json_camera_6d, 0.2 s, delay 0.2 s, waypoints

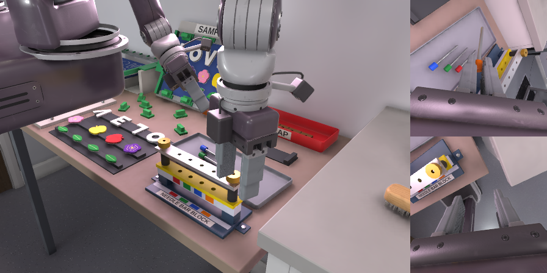R 47 63 495, -2 88 48, 50 43 -75, 50. L -1 -71 785, 53 83 -15, -13 -9 -99, 13. Base. Camera 1239, 1 -88 -48
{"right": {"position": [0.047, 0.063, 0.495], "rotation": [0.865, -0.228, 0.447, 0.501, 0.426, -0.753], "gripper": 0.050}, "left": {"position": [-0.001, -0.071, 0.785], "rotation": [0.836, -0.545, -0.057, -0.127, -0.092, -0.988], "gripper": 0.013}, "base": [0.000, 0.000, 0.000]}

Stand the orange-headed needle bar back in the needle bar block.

{"right": {"position": [0.047, 0.062, 0.495], "rotation": [0.862, -0.228, 0.454, 0.507, 0.421, -0.752], "gripper": 0.050}, "left": {"position": [0.002, -0.092, 0.698], "rotation": [0.659, -0.314, 0.684, 0.572, -0.381, -0.726], "gripper": 0.009}, "base": [0.001, 0.001, 0.000]}
